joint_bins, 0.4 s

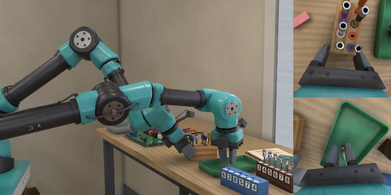R joints -13 78 27 -14 73 146, 872 -82 38, 10 13 -99, 77 -64 -1, 22. L joints -15 52 103 -101 31 112, 752 44 34, 57 10 -82, 17 -99 0, 71. Camera 456 -1365 450, 11 98 -15, 99 -11 -2

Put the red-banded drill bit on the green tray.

123 114 132 128 139 130 194 121 115 138 139 130 122 216
